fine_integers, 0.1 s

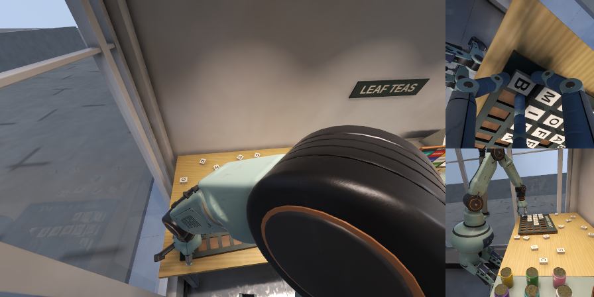R 215 359 43, 0 7 -100, 96 28 2, 37, tips 0 -25 146, 24 14 146, -23 13 146. Base. Camera 63 220 671, 74 9 -66, 12 -99 0
21518,35861,4276,-18529,-24791,-910,3660,0,-2513,14564,2385,1407,14604,-2261,1298,14601,0,0,0

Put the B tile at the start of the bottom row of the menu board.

22058,34706,5675,-18566,-24841,-813,4041,0,-2813,14564,2550,1488,14606,-2432,1440,14590,-20,-1,0
